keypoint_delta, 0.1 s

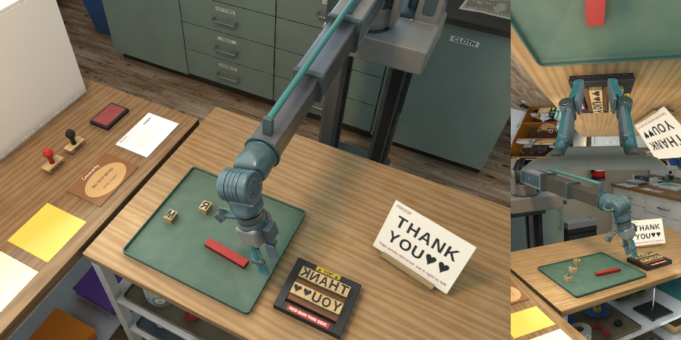R 26 919 570, 26 95 -17, 50 2 87, 34. Camera 997, 0 73 68, 100 0 0

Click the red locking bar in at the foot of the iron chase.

R416514553548470469552470467
